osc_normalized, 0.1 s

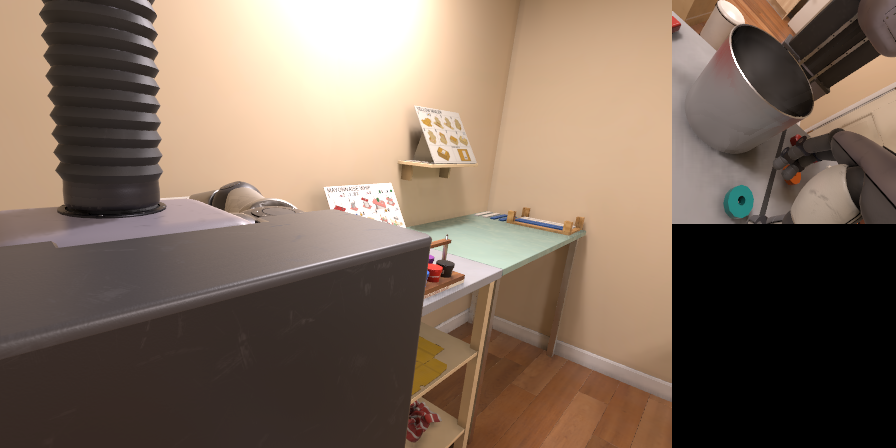R 462 -83 914, 0 0 -100, -97 25 0, 44, tips 12 11 104, 20 67 106, 6 67 105, -8 34 55. Base. Camera -259 70 1317, 70 -67 -23, -68 -73 6

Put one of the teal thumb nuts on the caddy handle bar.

[0.000, 0.000, 0.000, 0.000, 0.000, 0.000, -0.09, 0.000, 0.000, 0.000, 0.000, 0.000, 0.000, 0.000, 0.000, 0.000, 0.000, 0.000, 0.000, 0.000, 0.000, 0.000]
